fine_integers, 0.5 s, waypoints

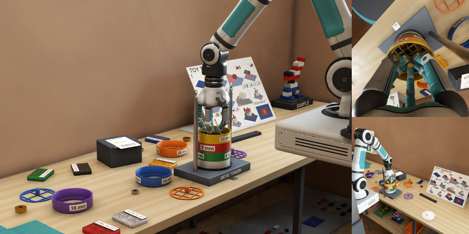R 475 82 140, 0 0 -100, 100 -2 0, 13, tips 0 -14 147, 13 -5 147, 8 12 147, -8 12 148, -14 -4 147. Base. Camera -638 1494 646, 65 -72 -25, -74 -67 0
47461,8181,14000,-22371,-22025,8,1272,0,-1369,14736,1293,-450,14698,840,1166,14707,-847,1240,14758,-1426,-410,14660,0,0,0

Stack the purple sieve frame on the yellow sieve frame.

47461,8181,20000,-22343,-22156,19,3558,0,-2665,14613,2599,-818,14661,1601,2234,14670,-1582,2182,14620,-2738,-874,14622,-37,47,1
